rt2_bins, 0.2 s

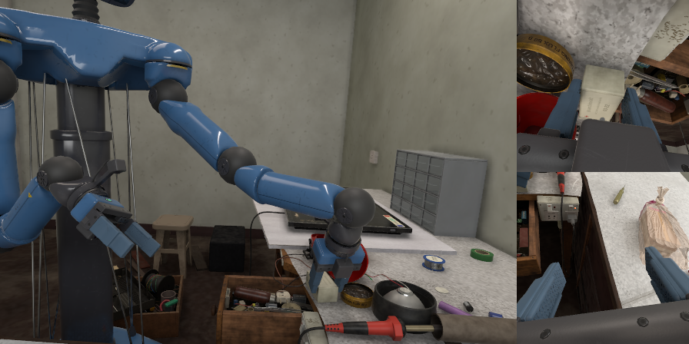R 503 9 154, 74 46 -49, 66 -65 38, 94. L 622 383 37, -37 19 -91, -44 -90 0, 50. Camera 1060 -142 382, -80 59 -15, 58 81 5

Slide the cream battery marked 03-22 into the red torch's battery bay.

0 128 128 128 128 128 128 0 129 128 126 128 128 129 228
